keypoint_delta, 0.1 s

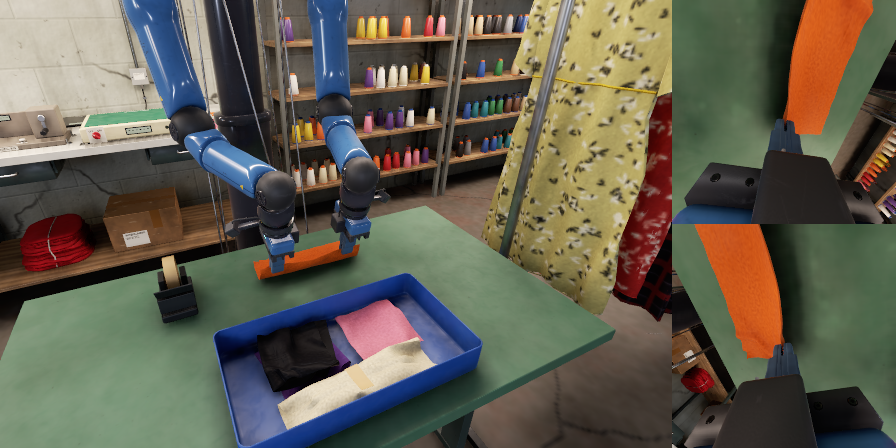R -141 499 697, -12 96 26, 40 29 -87, 2. L 21 498 771, -12 96 26, -40 -29 87, 2. Base. Camera 548, 0 49 87, 100 1 0

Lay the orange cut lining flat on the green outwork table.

R508515483493492516496498509 L509515482492492516495498509 B500500500
